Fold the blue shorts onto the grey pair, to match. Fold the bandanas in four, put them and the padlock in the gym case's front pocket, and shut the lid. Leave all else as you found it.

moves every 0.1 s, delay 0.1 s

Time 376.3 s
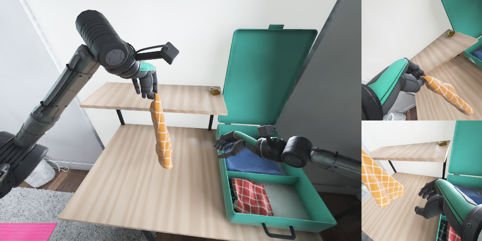C539 R534600331429571501502500600031t515524625i521570626m504570625r488571622l473573610e621549242 L473551345502599517489517402000t515452621i521442625m504448623r488449622l472447609e406561294 E506537

hold
hold
hold
hold
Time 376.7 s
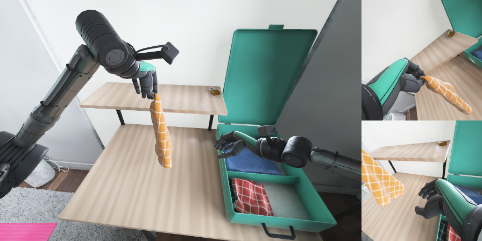C539 R534600331429571501502500600031t515524625i521570626m504570625r488571622l473573610e621549242 L473551345502599517489517402000t515452621i521442625m504448623r488449622l472447609e406561294 E506537

hold
hold
hold
hold
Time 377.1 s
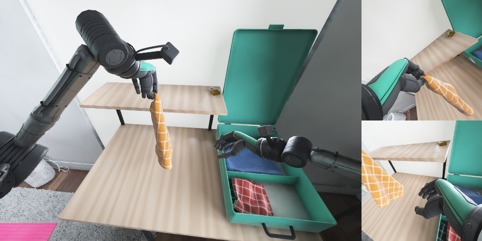C539 R534600331429571501502500600031t515524625i521570626m504570625r488571622l473573610e621549242 L473551345502599517489517402000t515452621i521442625m504448623r488449622l472447609e406561294 E506537

hold
hold
hold
hold
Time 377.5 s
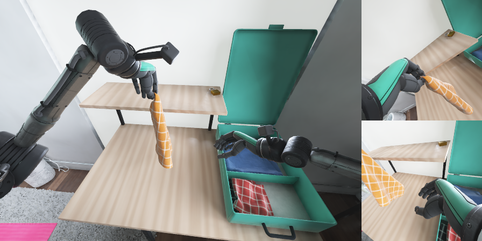C539 R534600331429571501502500600031t515524625i521570626m504570625r488571622l473573610e621549242 L473551345502599517489517402000t515452621i521442625m504448623r488449622l472447609e406561294 E506537

hold
hold
hold
hold
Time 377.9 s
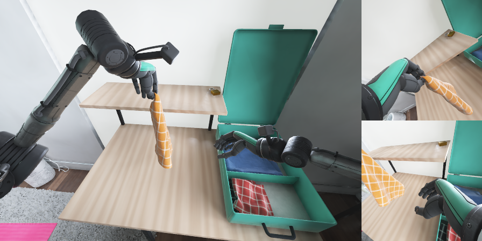C539 R534600331429571501502500600031t515524625i521570626m504570625r488571622l473573610e621549242 L473551345502599517489517402000t515452621i521442625m504448623r488449622l472447609e406561294 E506537

hold
hold
hold
hold
hold
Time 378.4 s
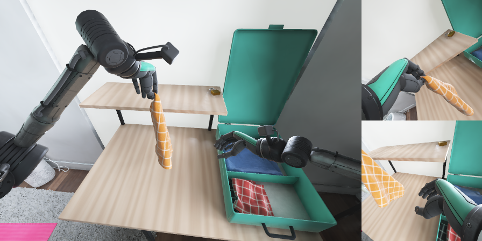C539 R534600331429571501502500600031t515524625i521570626m504570625r488571622l473573610e621549242 L473551345502599517489517402000t515452621i521442625m504448623r488449622l472447609e406561294 E506537

hold
hold
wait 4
R500500499 L500499500500499500500
R499500499500501501500 L500500499500497500500
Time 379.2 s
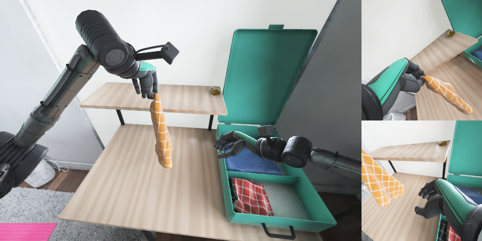C539 R534600331429571501502500600031t515524625i521570626m504570625r488571622l473573610e621549242 L473551345502599517489517402000t515452621i521442625m504448623r488449622l472447609e406561294 E506537

R498501498500502501500 L500500499500496500500e499494501
R498501498501502501500 L501500499500494499500e498491502
R497501497501503501500 L501499499500492498500e499490503
R496502496500503501500 L501501499499490498500e500490504
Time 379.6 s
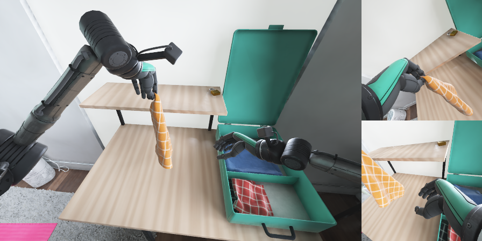C539 R533600330429570503504500600031t515524625i521570626m504570625r488571622l473573610e621550242 L474551345501598517495517402000t515452621i521442625m504448623r488449622l472447609e405559295 E506537

R496502496500504502500 L501500499499490498500e499487504
R497502497500504502500 L500500499500490498500e499485504
R497503496500504501500 L501500498500490498500e499486504
R496502496501503501500 L501500498500490499500e502485505
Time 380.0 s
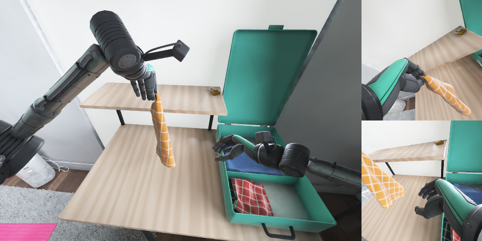C539 R532601329427568507510499600031t515524625i521570626m504570625r488571622l473573610e621552241 L474552345502599517510517402000t515452621i521442625m504449623r488449622l472447609e405554296 E506537

R496501496501503502500 L500499499500490499500e501485504
R496502496500504502500 L500500499500490498500m501503499e500485503
R496502497500504501500 L500500499499490498500e500484503
R496502497500504501500 L501501498499490498500e500480503
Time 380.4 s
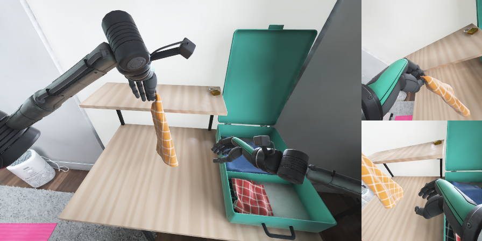C539 R530602328427567512515499599031t515524625i521570626m504570625r488571622l473573610e621554239 L474552344502598517524516404000t515451621i521442625m504449623r488449622l472447609e405548298 E506537

R497502496500503502500 L501500499500489498500e500476503
R497502496501503502500 L501500499500489499500e501474503
R496502496501504501500 L501500499500490499500e501476502
R496501497500504501500 L501500498500490498500e502476501
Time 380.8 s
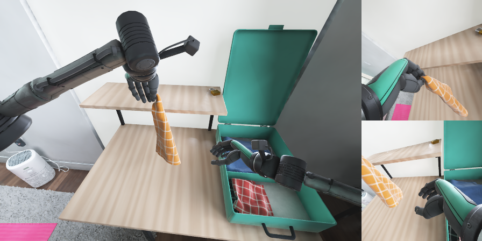C539 R529603326426565516519499598031t515524625i521570626m504570625r488571622l473573610e620556238 L475552344501599517539515409000t515451621i521442625m504449623r488449622l472447609e405539299 E506537

R496502497500504502500 L500500499499490498500e501476500
R496502497500503502500e499505498 L500500499499490498500e503476500
R496502496500503501500e499505498 L500500499500490498500e505478500
R497502496500504501500e499506498 L500500499500490499500e506480500
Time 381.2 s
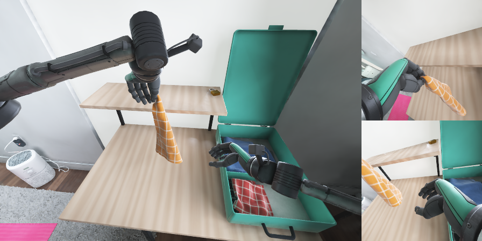C539 R527604325425564520525499597031t515524625i521570626m504570625r488571622l473573610e620559237 L475552343502599517552514416000t515451621i521442625m504449623r488449622l472447609e406529300 E506537

R497501497501504502500e498506498 L501499499500490499500e507480500
R496503496501504502500 L501500498500490498500e507482500
R496502496500503501500 L501499499500489498500e507483500
R496502496500503501500 L500500499499490498500e508482499
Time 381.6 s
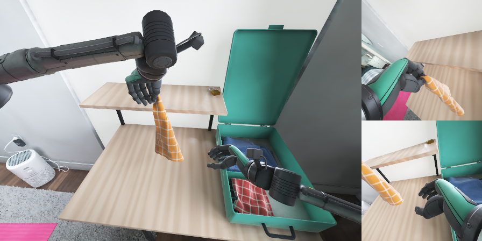C539 R526605324425562525530499595031t515524625i521570626m504570625r488571622l473573610e619561236 L475552343502598517564512424000t515451621i521442626m504449623r488449622l472447609e409521299 E506537

R496502497500504501500 L500500499499490499500e508483499
R496501497501504502500 L501499499500490499500e509486500
R496501497501504502500 L501500499500489498500e508488500
R497502496500504502500 L501500498500490498500e507488499
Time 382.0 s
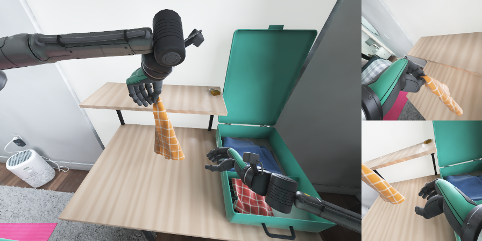C539 R524605323426560529535499594031t515524625i521570626m504570625r488571622l473573610e618564236 L476552342501599517575510435000t515451621i521442626m504449623r488449622l472447609e412514299 E506537

R496502496500504501500 L500500499500490498500e508488499
R496502497500503501500 L500500499500490499500e509488499
R496502497500503502500 L500500499500490499500e508487498
R497502496501503502500 L501500499500490498500e509487498
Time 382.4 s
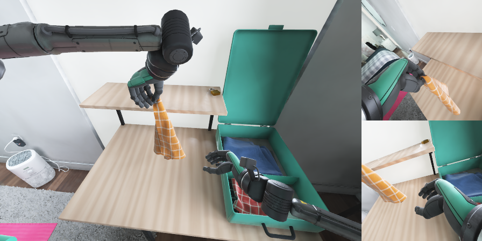C539 R523606322426559533540499592031t515524625i521570626m504570625r488571622l473573610e617567235 L476552342501598517584508447000t515451620i521442626m504450623r488449622l472447609e415509299 E506537

R496502496501504501500 L501499499500490498500e509486497
R496502497500504501500 L501499498499490498500
R496502497500503501500 L501500498499491499500e508492499
R497501497500502501500 L500500499500492499500
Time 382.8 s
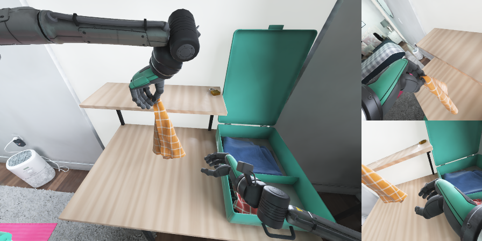C539 R521607321427557537545500589031t515524625i521570626m504570625r488571622l473573610e615570234 L477552341501599517591506459000t515451620i521442626m504450623r488449622l472447609e419504298 E506537

R498501498500502501500 L500500500500494499500e505491497
R499501499 L500500500500496499500
R499500499 Le503493497
hold
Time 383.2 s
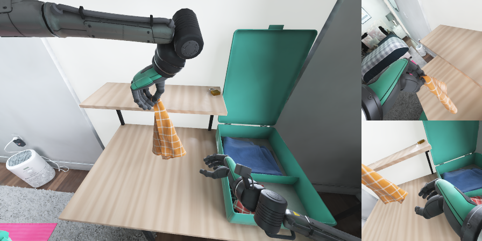C539 R520608320427556539547500588031t515524625i521570626m504570625r488571622l473573610e614572234 L477552341501599517595504468000t515451620i522442626m504449623r488449622l472447609e421501297 E506537

hold
hold
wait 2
Le501496498
R500499501 L500499499500501500500
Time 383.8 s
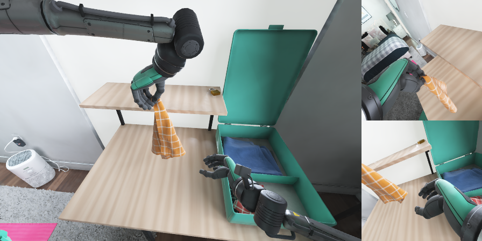C539 R520608320427556539547500588031t515524625i521570626m504570625r488571622l473573610e614572234 L477552341501599517595504468000t515451620i522442626m504449623r488449622l472447609e421500297 E506537

R500498501500498500500 L500499499500505501500e499491494
R500496502501497500500t500499500m500501500 L499498499500508502500
R500495503501495500500 L499497499501511502500e496487490
R500494504501494500500 L499497500501514503500e495485488
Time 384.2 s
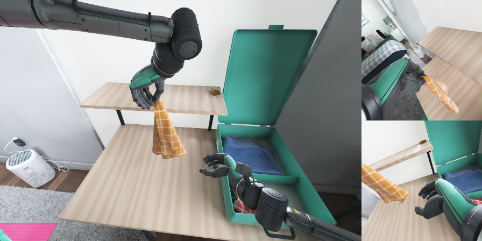C539 R520606320426556537544499590032t514523625i521570626m504570626r488571622l473573610e615571234 L477552341501599517592506461000t515451620i522442626m504449623r488449622l472447609e421497295 E506537

R500494505501493500500 L499497500501516503500
R500493505501493501500i500501500r500501500 L500497499500517503500
R500493506501493500500 L500497499500517503500
R500493505501492500500 L500496499501517503500
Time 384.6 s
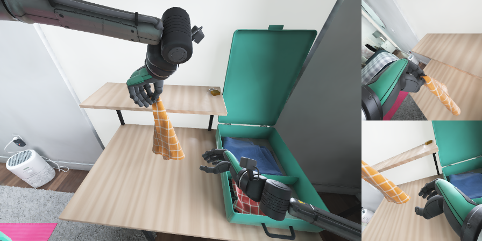C539 R520604322422555530535498594033t514523625i521570626m504571626r488571622l473573610e616568236 L477551341501598518580510440000t515451620i522442626m504449623r488449622l472447609e417494291 E506537

R499492505501492500500 L499496499501517503500e486498491
R500492505502493501500 L499496499501517503500
R500493505502493500500 L500497499501517503500
R500493505501492500500 L500497498501517503500
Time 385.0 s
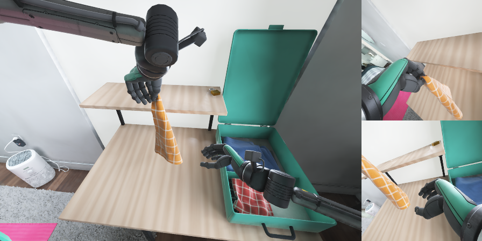C539 R520601324419554523525496597033t514523625i521571626m504571626r487572622l473573610e618564237 L476549341501598519562515423000t515451620i522442626m504449623r488449622l472447609e412493288 E506537

R499492505501492500500 L499497499500517503500
R500493506501493500500t501499500m500501500l500501500 L499497499500517503500
R500493505501493500500 L500497499501517503500
R500493505501492500500 L500496499501517503500
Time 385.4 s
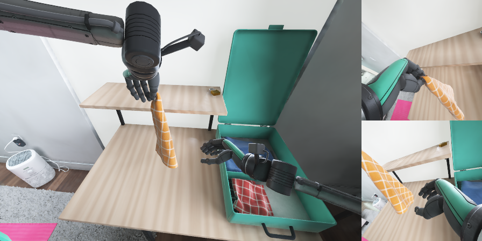C539 R519598326417554515514495599033t515523625i521571626m504571626r487572622l473574610e619560240 L476548340501598520541518410000t515451620i522442626m504449623r488449622l472447609e405496285 E506537

R499493505501492500500 L500496499501517503500e484505490
R500493505501493500500i500501500 L500496499501517503500e484505490
R499493505501492500500 L500497499501517503500e484507490
R499492505502492500500 L499497499501517503500
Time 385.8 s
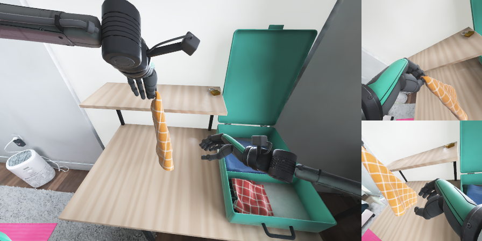C539 R519595328416553506503494600034t515522625i521571626m504572626r487572622l473574610e619554245 L476547340501598521517521404000t515451620i522442626m504449623r488449622l472447609e398498281 E506537

R498493505502493500500 L499497499501517503500
R500494505501494500500 L500496499501517503500
R500495505502495501500 L500497499500517503500
R499495505503496502500 L500497499500517503500
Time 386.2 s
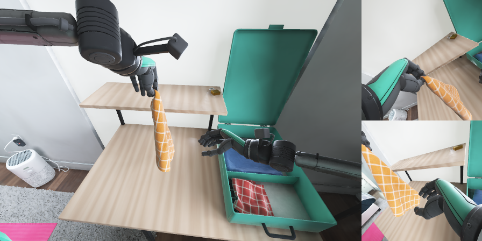C539 R519592330415553499494491599035t515522625i521572626m504572626r487572622l473574610e619544251 L476545340502597522492522403000t515450620i522442625m504449623r488449622l472447609e392502278 E506537

R497498503503497503500 L499496499501517503500
R496499502504498504500 L499496499501517504500
R495500502504498505500 L500497499501517504500m500504498e491506493
R495499503505499505500 L500497500501517504500
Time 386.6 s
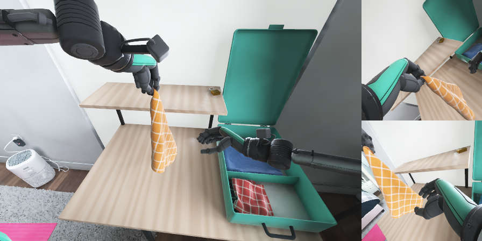C539 R517591331413548498490486598035t515522625i521572626m504572626r488572622l473574610e618542254 L476544340502597523467522408000t515450620i522442625m504448623r488449622l472447609e387506275 E506537

R495499503505499505500 L500496500501517504500
R496501502504499505500 L499497499500517504500l501501500
R495499502505499505500 L499497499501517503500
R495499503505500505500 L499497499501517503500
